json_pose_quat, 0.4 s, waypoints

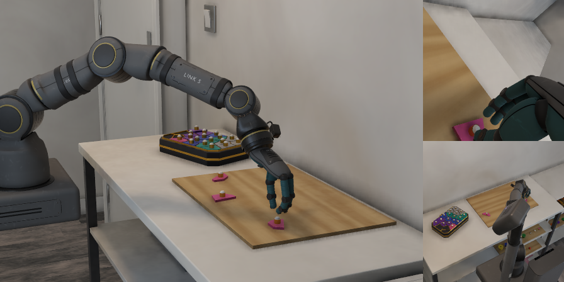R 499 -439 50, 0 0 -100, 17 -99 0, 18, tips 13 24 105, 18 55 105, 4 55 105. Base. Camera -118 -1612 513, 36 90 -24, 93 -38 -1
{"arm": {"position": [0.499, -0.439, 0.050], "rotation": [0.001, 0.996, 0.086, -0.001], "gripper": 0.018, "thumb": [0.013, 0.024, 0.105], "index": [0.018, 0.055, 0.105], "middle": [0.004, 0.055, 0.105]}, "base": [0.000, 0.000, 0.000]}

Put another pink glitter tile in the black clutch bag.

{"arm": {"position": [0.499, -0.439, 0.025]}}
